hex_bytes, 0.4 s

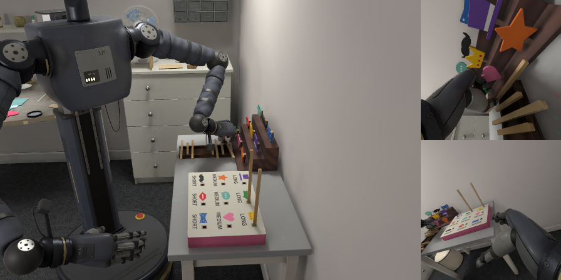R -231 593 642, 30 46 84, 95 -8 -29, 96, tips 15 -12 123, 21 106 124, 4 106 125, -13 107 122, -28 104 102. L 70 677 1300, 9 80 59, -96 23 -16, 2, tips 15 -34 125, 16 -59 125, 6 -43 74, -10 -40 66, -21 -39 59. Base. Camera 719, 0 46 89, 100 1 0

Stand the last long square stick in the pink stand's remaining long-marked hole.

80080080080080080000080080080080080080080080080080080080080080080087482D8A3800800800FAA800800800800800800800800800800800800800800800800800800
